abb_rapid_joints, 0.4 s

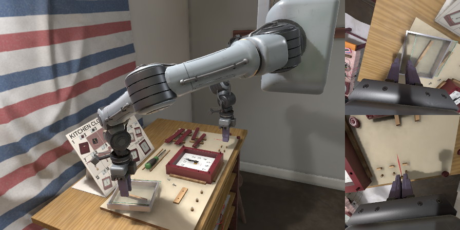R joints 73 45 -121 120 -57 -31 -20, 278 -211 75, 0 0 -100, -1 -100 0, 7. L joints 80 50 -110 83 -62 -4 -40, 492 361 116, 0 0 -100, 27 -96 0, 20. Torso joints 730. Base. Camera -9 960 697, 41 -83 -37, -90 -42 -6
T_ROB_R: MoveAbsJ [72.9,44.5,-120.8,120.2,-56.7,-31.2,-20.0], vmax, fine, tool0;
T_ROB_R: g_MoveTo 7.1;
T_ROB_L: MoveAbsJ [79.8,49.6,-110.0,83.5,-61.8,-3.8,-40.4], vmax, fine, tool0;
T_ROB_L: g_MoveTo 20.3;
Set_torso [729.6];
Set_base [0.0,0.0,0.0];

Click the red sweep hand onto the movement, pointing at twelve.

T_ROB_R: MoveAbsJ [75.4,27.8,-115.4,113.9,-65.2,-24.5,-6.0], vmax, fine, tool0;
T_ROB_R: g_MoveTo 0.0;
Set_base [0.1,0.0,0.0];
